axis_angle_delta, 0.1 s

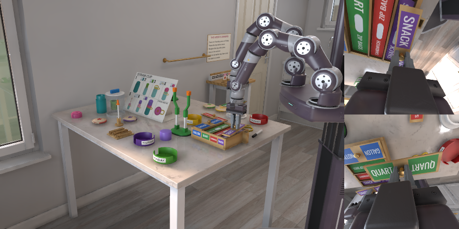R 355 -302 1068, 1 1 -100, -70 -72 -1, 17. L 381 -50 998, 0 2 -100, -82 57 1, 17. Base. Camera 669 1447 1555, 3 -95 -32, -100 -3 0

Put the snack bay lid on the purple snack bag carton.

right position: 0.0 0.0 0.0; gripper: 1.1
left position: 0.0 -2.6 -1.1; rotation: -0.07 0.01 -1.00 6.7; gripper: 1.1
base: 0.0 0.0 0.0
